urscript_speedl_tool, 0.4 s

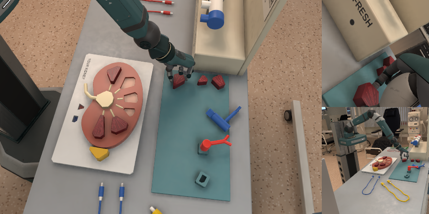R 108 782 498, 3 98 -17, 99 0 15, 22, tips 16 19 124, 15 68 125, 7 45 63. Camera 1664, 5 90 44, 100 -5 0

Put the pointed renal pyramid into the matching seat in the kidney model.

speedl(in_tool([-0.012, -0.018, -0.065, 0.00, -0.02, 0.01]), a=5)
rq_move(237)
set_thumb([0.000, 0.000, 0.000])
set_index([0.000, 0.000, 0.000])
set_middle([0.000, 0.000, 0.000])
